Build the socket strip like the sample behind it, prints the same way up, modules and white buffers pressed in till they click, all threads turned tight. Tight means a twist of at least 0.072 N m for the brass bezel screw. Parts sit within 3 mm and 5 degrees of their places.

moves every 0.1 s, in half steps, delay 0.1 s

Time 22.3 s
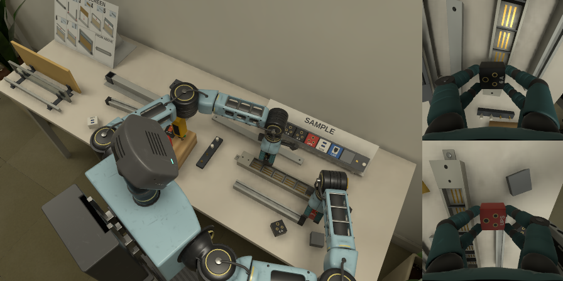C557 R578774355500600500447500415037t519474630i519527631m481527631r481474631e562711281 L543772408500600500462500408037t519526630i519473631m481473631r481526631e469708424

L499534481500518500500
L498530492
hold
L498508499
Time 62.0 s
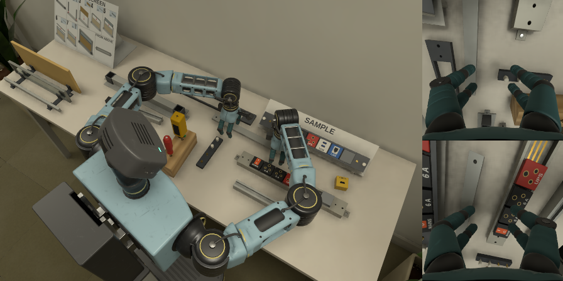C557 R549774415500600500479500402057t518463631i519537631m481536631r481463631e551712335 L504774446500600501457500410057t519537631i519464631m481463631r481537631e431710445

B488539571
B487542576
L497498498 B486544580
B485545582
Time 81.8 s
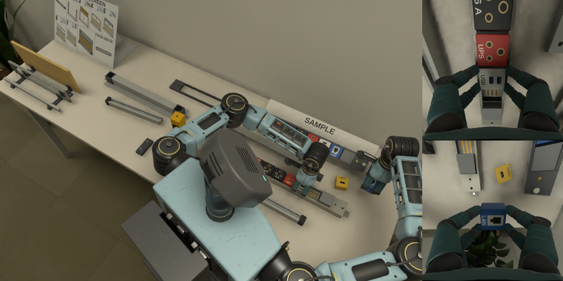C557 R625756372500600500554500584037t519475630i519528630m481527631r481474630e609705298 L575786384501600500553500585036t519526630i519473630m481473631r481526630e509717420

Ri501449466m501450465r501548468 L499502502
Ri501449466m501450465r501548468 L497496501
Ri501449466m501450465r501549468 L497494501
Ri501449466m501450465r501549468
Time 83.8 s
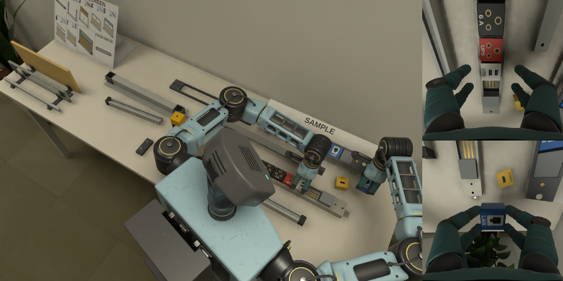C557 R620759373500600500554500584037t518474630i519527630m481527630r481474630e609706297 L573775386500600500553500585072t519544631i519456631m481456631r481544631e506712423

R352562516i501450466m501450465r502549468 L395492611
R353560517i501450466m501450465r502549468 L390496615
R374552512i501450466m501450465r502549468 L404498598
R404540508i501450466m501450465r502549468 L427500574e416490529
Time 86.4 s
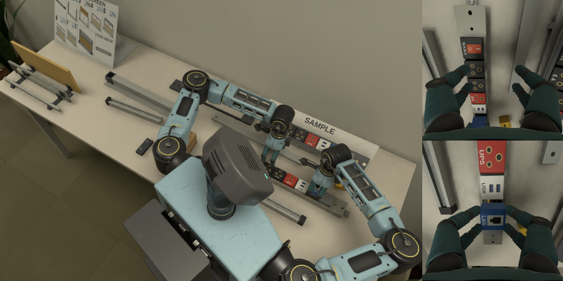C557 R585777377496600499553503585037t518474630i519527630m481527630r481474630e606714304 L549773412500600500553500585073t519545631i519455631m481455631r481545631e477709438

R502526497i502450466m502450465r502549468
R501524498499500506500i502450466m502450465r502549468
R503518499i502450466m502450465r502549468
R503514499502500497500i502450466m502450465r502549468
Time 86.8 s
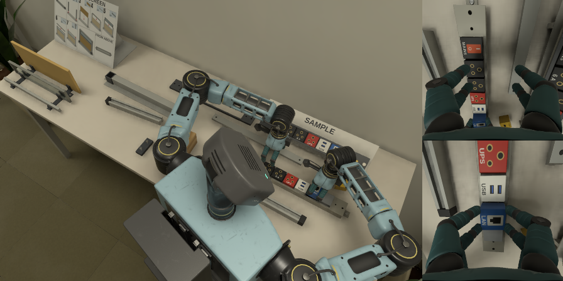C557 R585781377489599498552508585037t518474630i519527630m481527630r481474630e606717304 L549773412500600500553500585073t519545631i519455631m481455631r481545631e477709438

R498514499503500486500i502450466m502450465r502549468
R492518498504500477500i502450466m502450465r502549468
R490522497i502450466m502450465r502549468
R495530497i502450466m502450465r502549468
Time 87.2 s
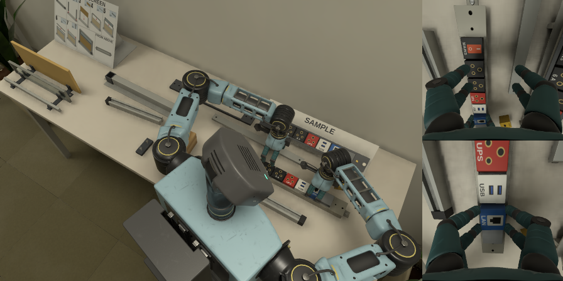C557 R585783377497600499553503585037t518474630i519527630m481527630r481474631e606717304 L549773412500600500553500585073t519545631i519455631m481455631r481545631e477709438

R497536498500500496500i502450466m502450465r502549468
R499540497i502450466m502450465r502549468
R499540497t500535482i500451469m500451469
hold
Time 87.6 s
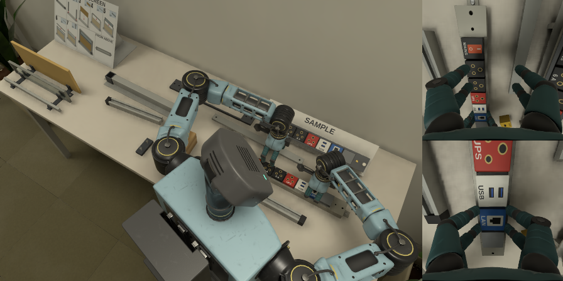C557 R585786377500600500553500585036t518474630i519527630m481526630r481473630e606718305 L549773412500600500553500585073t519545631i519455631m481455631r481545631e478709438

R499520497
R499508497
R499500497
R499494497
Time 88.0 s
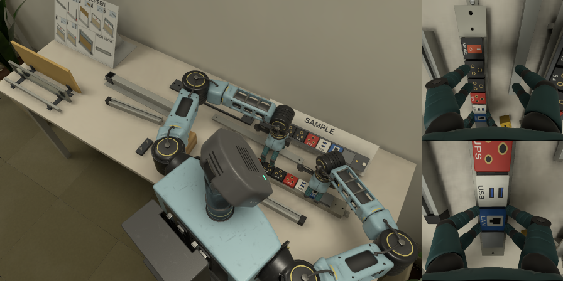C557 R585786377501600500553500585036t518474630i519527630m481526630r481474630e606718305 L549773412500600500553500585073t519545631i519455631m481455631r481545631e478709438

hold
R498494499
hold
hold
hold
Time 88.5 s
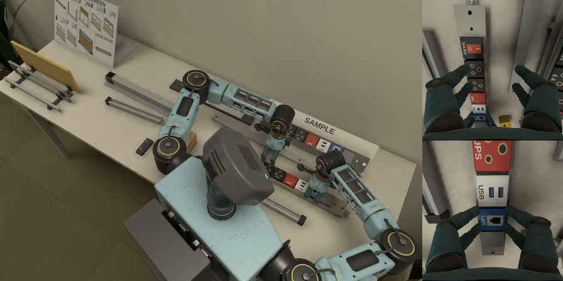C557 R585786377500600499553500585037t518474630i519527630m481526630r481474630e606718305 L549773412500600500553500585073t519545631i519455631m481455631r481545631e477709438

R498496499t500519494i500471489m500471489r500529489 L491500509
R499496497501500503500t500499500i500499500m500499500r500499500 L478500522
Rt500498500i500502500m500502500r500498500 L459500546
R498496499t500496500i500504500m500504500r500496500 L437500568
R498486499500500500500t500494500i500506500m500506500r500493500 L411502590
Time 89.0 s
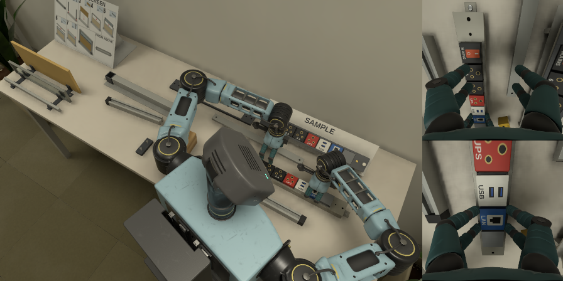C557 R585785377500600500553500585041t518472630i519529630m481529631r481471631e606718305 L546773416500600500553500585073t519545631i519455631m481455631r481545631e474709439

R498472499t501504500i500491499m500491499r500509499 L392502605
R499450497500502500500t501521495i500468490m500468490r500532490 L377502610
R501436498500506500500t500535486i500451475m500451474r500549474 L372500612
R509442500500520500500t500502501i500498501m500498501r500502501 L371500614
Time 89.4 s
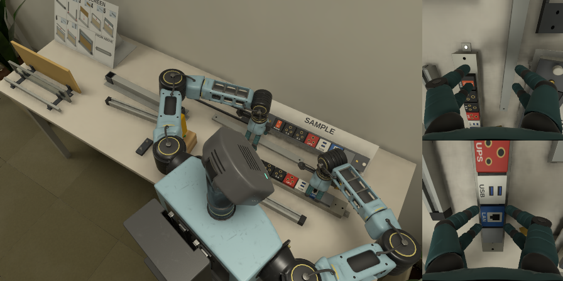C557 R585782377499600500553500585031t519475630i519523629m481522630r481477630e606716304 L531774432501600500553500585073t519545631i519455631m481455631r481545631e455709439

R519458503500540500500t500493505i500511507m500511507r500489507 L373500617
R531480506498570499500t500502502i500498503m500493500r500507500 L377502622
R542490507498596499500t500498503i500508505m500507504r500493504 L385502628500498500500
R548496508498620499500t500507498i500491497m500491497r500510497 L396502634
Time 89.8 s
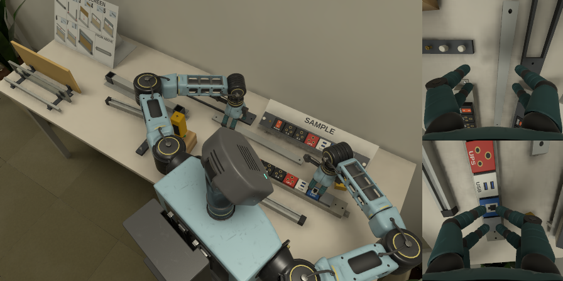C557 R587774378499600500568500573013t519483630i519512629m481512629r481487629e607713304 L511774451501600500554500584073t519545631i519455631m481455631r481545631e436709435

R550498509500634500500t500495502i500510503m500510503r500490503e500500500 L407500643
R550500509500642500500e501498503 L423500647e515494506
R550498509501642498500 L436500645e537496516
R548498508499630497500 L453498630
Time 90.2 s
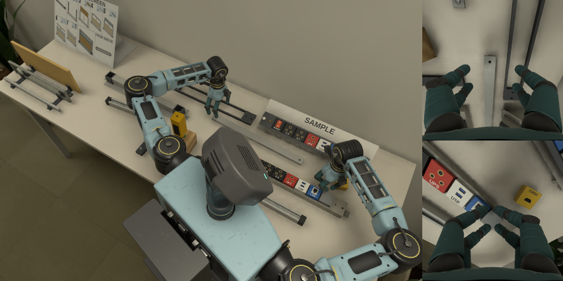C557 R595774380499600499599501512013t519484630i519513630m481513630r481487630e607713304 L495775474501600498553501585073t519545631i519455631m481455631r481545631e431709433

R544498506499612497500 L467502605
R535498503500584500500 L481514572
R524500502500556500500 L493526542
R513500501500532500500 L499532518
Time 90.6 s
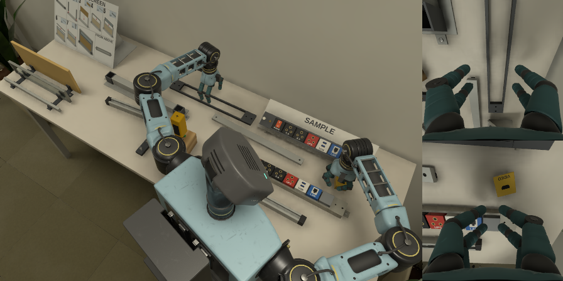C557 R602773381499600499588500452019t519482631i519518631m481517631r481482631e606713305 L489775491501600498553501585074t519545631i519455631m481455631r481545631e438708436

L502530505
R501498498501504498500 L500520500
hold
hold
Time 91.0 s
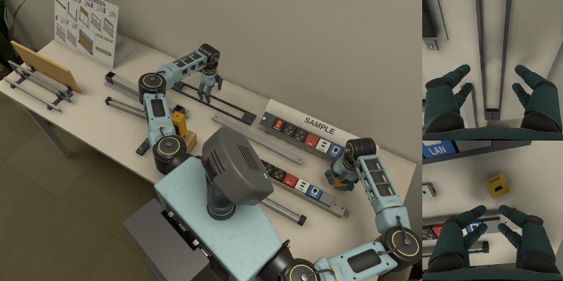C557 R604773382499600499577500436020t519482631i519518631m481517631r481482631e606713305 L488780495500600499553500585074t519545631i519455631m481455631r481545631e441710437

hold
L501498498
hold
L501504498502498501500
L501516498
L502528497
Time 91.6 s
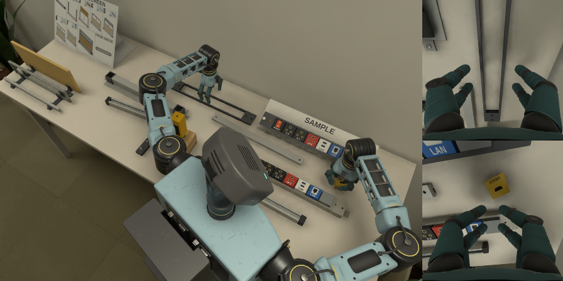C557 R604773382500600500577500436020t519482631i519518631m481517631r481482631e606713305 L488781496500600500553500585074t519545631i519455631m481455631r481545631e441710437

L502536497
L502542497
L499544497
L498540499t500495500i500505500m500505500r500495500
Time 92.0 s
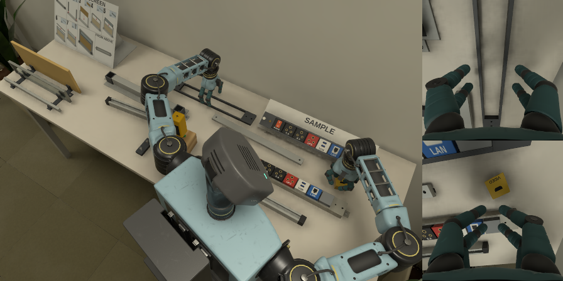C557 R604773382500600500577500436020t519482631i519518631m481518631r481482631e606713305 L489787496500600500552500585074t519545631i519455631m481455631r481545631e443712437

L499528497
L499516497i500505500m500505500
Lt500495500i500505500m500505500r500495500
Lt500495500i500505500m500505500r500495500
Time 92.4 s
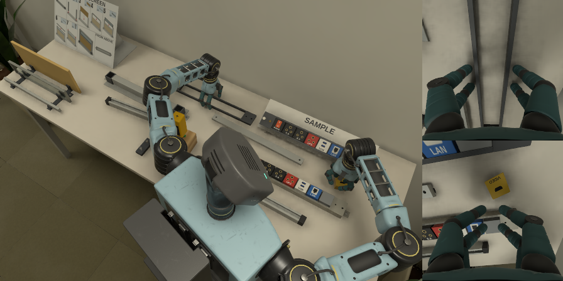C557 R604773382500600500577500436020t519482631i519518631m481518631r481482631e606713305 L488793496500600500552500585065t519540631i519459631m481459631r481541631e444714437

Lt500495500i500505500m500505500r500495500
Lt500495500i500505500m500505500r500495500
Lt500495500i500505500m500501500r500495500
Lt500500499i500500501r500495500
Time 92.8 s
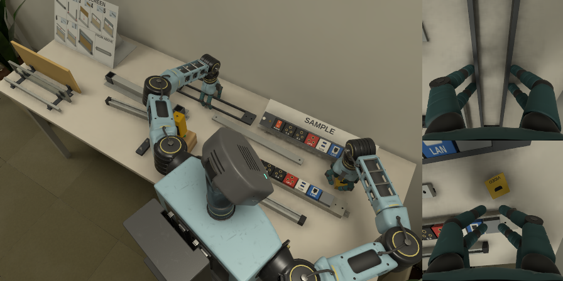C557 R604773382500600500577500436020t519482631i519518631m481518631r481482631e606713305 L488793496500600500552500585055t519535631i519464631m481464631r481536631e444714437

Lt500494499i500510499m500510499r500491499
Lt500482496i500528493m500529493r500473493
Lt500471492i500544483m500544484r500459484
Lt500469490i500546481m500546481r500455481
Li500545481
L502498497
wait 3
R514500496 L502484497
R532500495 L501468498
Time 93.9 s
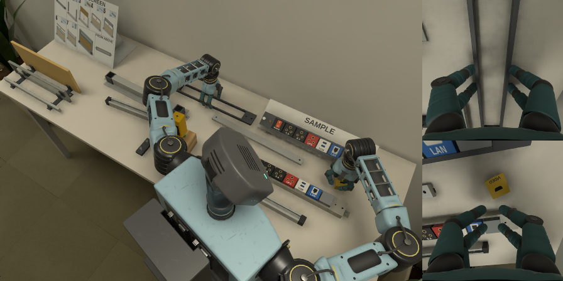C557 R604773382500600500577500436020t519482631i519518631m481518631r481482631e606713305 L489793495500600500552500585051t519533630i519466631m481466631r481533631e444714437

R567500494 L499436497
R598500493 L499406497
R618502493 L500374496
R623502493 L503356495
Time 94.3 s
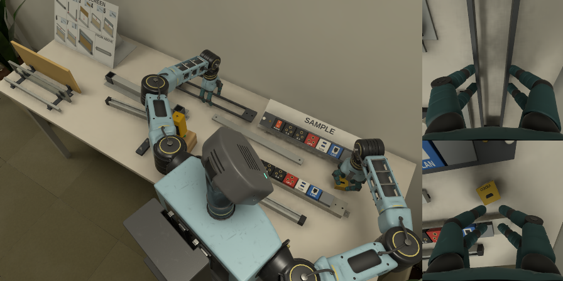C557 R613774381499600499577500436020t519482631i519518631m481518631r481482631e606713305 L489785496500600500552500585051t519533630i519466631m481466631r481533631e442711437

R602502493 L508356486
R575500493 L518368471
R540498495 L538398443
R519498495 L558428416
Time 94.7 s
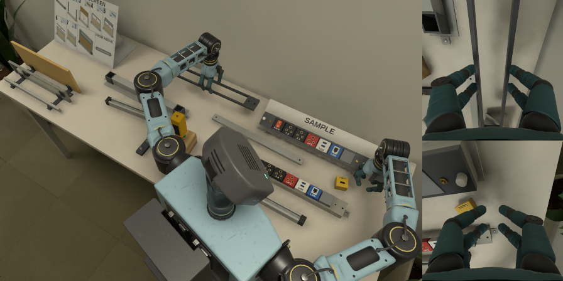C557 R629774381499600499577501436020t519482631i519518631m481518631r481482631e605713308 L489766495500600501552499585051t519533630i519466631m481466631r481533631e439706436

L581458387499502502500e501484498
L597480366
L606492351
L609498345
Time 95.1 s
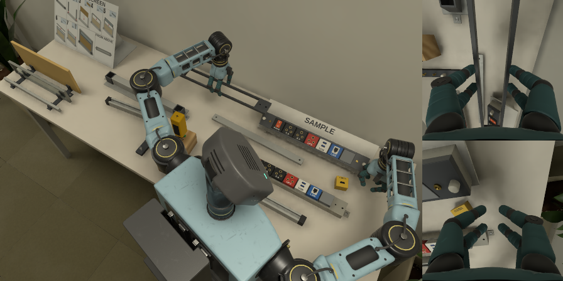C557 R632774380500600500577500436020t519482631i519518631m481518631r481482631e605713309 L499754481500600501552499585051t519533630i519466631m481466631r481533631e437704435

L610498344
L610498344
L610500344
L610500344e600488517
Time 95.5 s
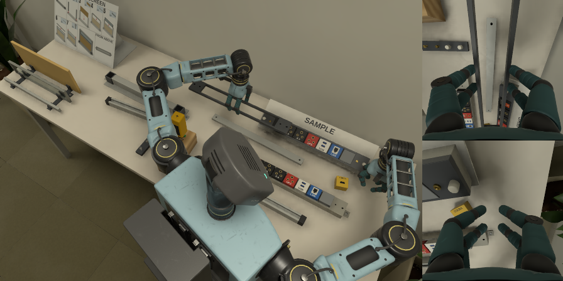C557 R633774380500600500577500436020t519482631i519518631m481518631r481482631e605713309 L519754454499600501552499585051t519533630i519466631m481466631r481533631e444703437

L611500342
L611498342
L611498342
L610500344
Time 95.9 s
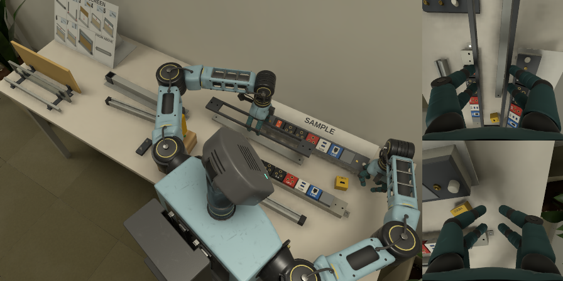C557 R633774380500600500577500436020t519482631i519518631m481518631r481482631e605713309 L536754430499600501552499585051t519533630i519466631m481466631r481533631e461701440

L607500344
L604500350e642492458
L590506367e625494453
L575516390
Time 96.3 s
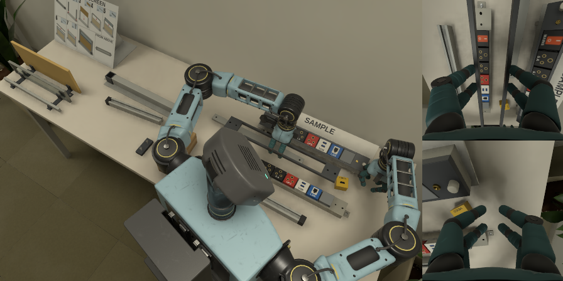C557 R633774380500600500577500436020t519482631i519518631m481518631r481482631e605713309 L552754408499600501553500585051t519533630i519466631m481466631r481533631e484700436

L550540422
L531564453
L514582476
L503590490
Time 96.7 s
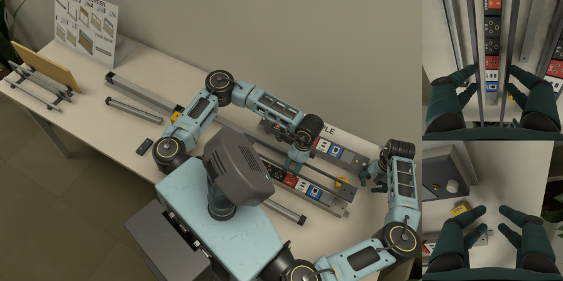C557 R633774380500600500577500436020t519482631i519518631m481518631r481482631e605713309 L564760391499600501553500585051t519533630i519466631m481466631r481533631e498701429

L498576495
L497556496
L497530498
hold
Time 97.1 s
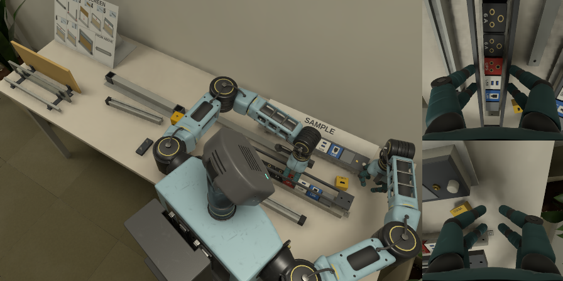C557 R633774380500600500577500436020t519482631i519518631m481518631r481482631e605713309 L565773390499600500553500585051t519533630i519466631m481466631r481533631e500707428

L498502499
hold
hold
hold
hold
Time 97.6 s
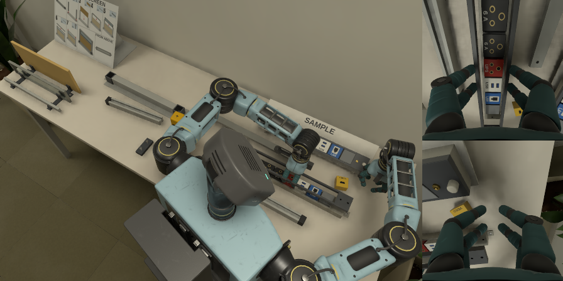C557 R633774380500600500577500436020t519482631i519518631m481518631r481482631e605713308 L565775389500600500553500585051t519533630i519466631m481466631r481533631e500708428

hold
R496498500 L497498501
L496498503
hold
Lt500471491i500545480m500545480
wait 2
L499510493508502493500
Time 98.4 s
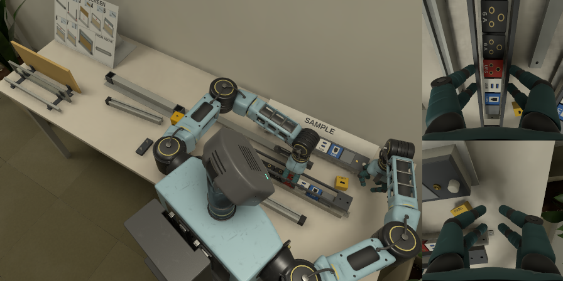C557 R632774380500600500577500436020t519482631i519518631m481518631r481482631e605713309 L564775390500600500553500585051t519533630i519466631m481466631r481533631e499708428

L500522488517502489500
L499532486527502485500
L498534487528500486500
L496526491522500489500
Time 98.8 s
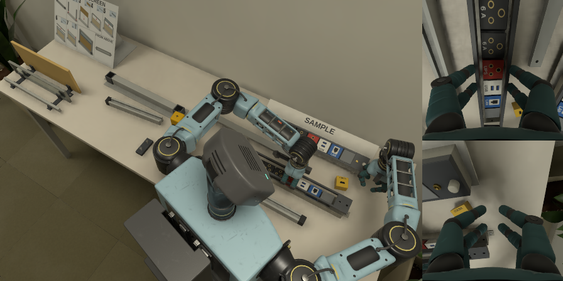C557 R632774380500600500577500436020t519482631i519518631m481518631r481482631e605713309 L565778389504600508553491584051t519533630i519466631m481466631r481533631e501709428

L496516495
L489508503
L487502507
L487502507498500499500
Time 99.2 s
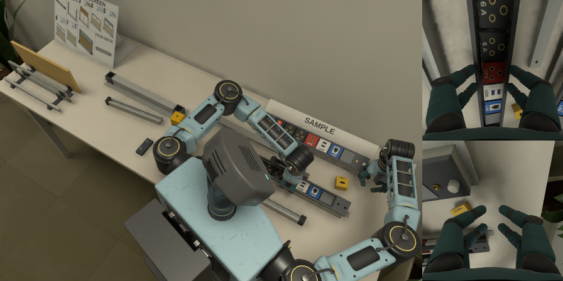C557 R633774380500600500577500436020t519482631i519518631m481518631r481482631e605713309 L564782388509598517553481583051t519533630i519466631m481466631r481533631e503709426

L491504504497500496500
L498504503
L503502504
L506500506498500499500
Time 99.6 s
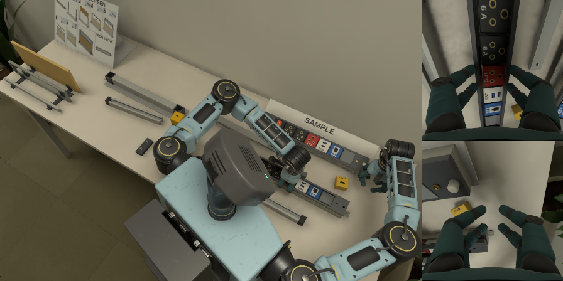C557 R633774380500600500577500436020t519482631i519518631m481518631r481482631e605713309 L563783389510598516552481583051t519533630i519466631m481466631r481533631e501709428

L508498507496500500500
L505500507488500505500
L505500507481500510500
L505504507476500514500
